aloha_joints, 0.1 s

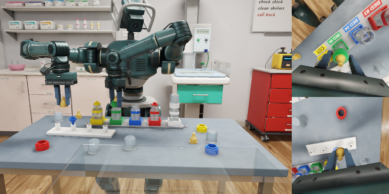R joints 102 50 -97 104 -82 90 -126, 456 -225 143, 0 0 -100, -1 -100 0, 25. L joints 113 6 -108 110 -72 69 46, 323 -37 107, -1 0 -100, 77 64 0, 54. Torso joints 348. Base. Camera 1267 150 354, -97 -5 -22, -5 100 1
[1.973, 0.110, -1.890, 1.918, -1.256, 1.198, 0.800, 0.50, 1.784, 0.874, -1.695, 1.812, -1.430, 1.572, -2.204, 0.23, 0.348, 0.000, 0.000, 0.000]

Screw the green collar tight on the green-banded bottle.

[2.025, 0.088, -1.937, 1.917, -1.211, 1.145, 1.191, 0.50, 1.783, 0.874, -1.695, 1.812, -1.431, 1.571, -2.204, 0.18, 0.349, 0.000, 0.000, 0.000]
